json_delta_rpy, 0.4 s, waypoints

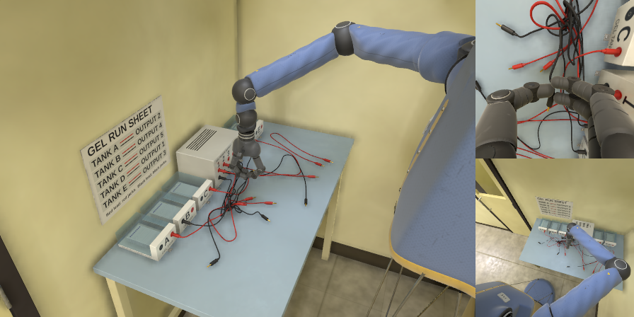R 753 -242 99, 0 1 -100, 99 10 0, 0, tips 0 -13 159, 15 3 161, -15 9 161. Base. Camera 136 843 1016, 43 -71 -55, -86 -51 -2

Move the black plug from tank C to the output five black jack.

{"arm": {"position": {"x": -0.4, "y": -10.7, "z": -1.5}, "thumb": {"thumb_x": 0.0, "thumb_y": 6.0, "thumb_z": -3.0}, "index": {"index_x": 0.0, "index_y": -4.0, "index_z": -3.0}, "middle": {"middle_x": 0.0, "middle_y": -6.0, "middle_z": -3.0}}}
